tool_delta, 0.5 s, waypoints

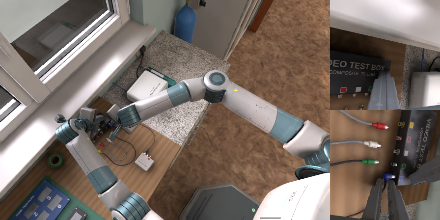R -188 914 396, -37 88 28, -72 -47 52, 12. L -251 891 408, 14 81 57, 20 -59 78, 0. Base. Camera 936, 5 89 46, 100 -5 0

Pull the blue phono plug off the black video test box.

R499497500499500500488 L499488516502499499501 B500500500
